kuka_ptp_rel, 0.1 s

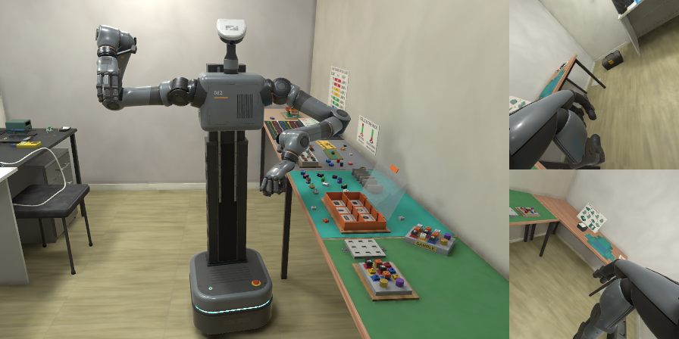R joints -30 76 76 128 98 -99 20, 352 -458 433, 0 0 -100, 100 0 0, 96, tips 17 -13 122, 29 106 123, 6 107 125, -18 107 121. L joints 35 61 -53 123 55 -49 3, 519 90 88, 11 2 -99, -49 87 -3, 14, tips 17 -25 108, 26 -68 109, 6 -44 75, -13 -40 66. Torso joints 682. Base. Camera 1740 -267 644, -92 21 -34, 21 98 2

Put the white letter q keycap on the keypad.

R: PTP_REL {A1 0.02, A2 -0.10, A3 0.11, A4 0.05, A5 0.04, A6 -0.09, A7 -0.03}
L: PTP_REL {A1 -0.15, A2 0.30, A3 0.12, A4 0.21, A5 0.10, A6 0.10, A7 -0.07}
L: GRIP(14.1)
SET_base({forward -0.1, left 0.0, turn_left 2.81})
